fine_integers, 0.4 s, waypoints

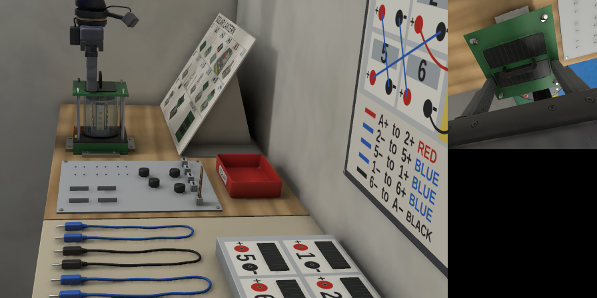R 420 25 951, 0 0 -100, 1 -100 0, 90. Base. Camera 425 -1413 1283, 19 93 -31, 98 -18 7
42028,2501,95123,-31408,-227,-11,8986,0,0,0

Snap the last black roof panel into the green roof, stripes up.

42083,2453,95487,-31406,-229,-19,5584,2,1,-2
